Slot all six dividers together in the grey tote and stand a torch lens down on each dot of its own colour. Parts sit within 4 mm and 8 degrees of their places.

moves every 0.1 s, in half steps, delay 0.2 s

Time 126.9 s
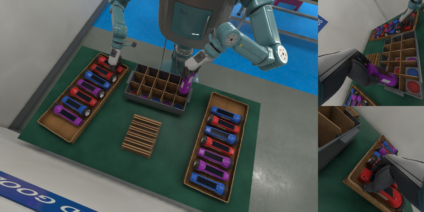C568 R444708394500600500450500414023t515520625i515573625m506543574e446666487 L538654348500600493590503544022t516477624i516427625m506455563e626636360

R500488500t501505499i501494499m500500497 L498506498
R500464500m500500497 L499516496
R498442500m500500497 L499534496498500500500
R498430500t500505499m500500497 L500550498
R500426500500498500500 L500560500
R500426500 L500568500
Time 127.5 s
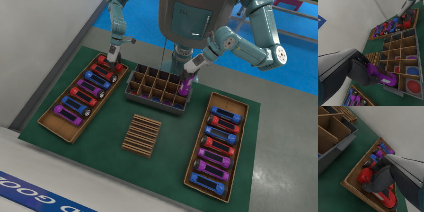C568 R444697394500600500450500414023t515520624i515573625m506544569e442663486 L538660347500600493590503544022t516477624i516427625m506455563e627640361

R493430505 L500566500
R484434509 L502556500
R468446518502500502500 L502542500
R453464527503500505500 L500530502
R442482533505500505500 L500520502
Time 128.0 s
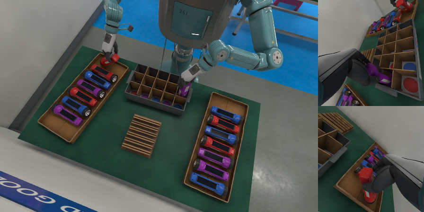C568 R440680396499600500450500413023t515520624i515573625m506543568e436656484 L538676347500600493590503544022t516477624i516427625m506455563e630647365

R437494536505500507500
R442502535
R449508530503500505500
R463510521
R482510508
